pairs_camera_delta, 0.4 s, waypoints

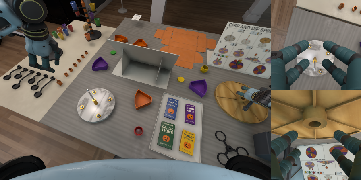R 675 26 686, 45 -7 89, -77 -54 35, 57, tips 19 -37 131, 19 36 131, -19 36 131, -19 -36 131. L -336 -99 444, -34 49 80, 8 -84 54, 21, tips 19 19 131, 19 -19 131, -19 -19 131, -19 19 131. Base. Head 0 57. Camera 658, 0 -54 -84

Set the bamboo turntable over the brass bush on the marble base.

R: position x=+1 y=+15 z=+24 thumb thumb_x=+0 thumb_y=+1 thumb_z=+0 index index_x=+0 index_y=+0 index_z=+1 | L: position x=+0 y=+0 z=+0 rotation rx=+0.0 ry=+0.1 rz=+0.0 grip=+1 thumb thumb_x=+0 thumb_y=+0 thumb_z=+1 index index_x=+0 index_y=+0 index_z=+0 middle middle_x=+0 middle_y=+0 middle_z=+0 ring ring_x=+0 ring_y=+0 ring_z=+0 | base forward=+0 left=+0 turn_left=+0.0 | head pan=-0.1 tilt=+0.0
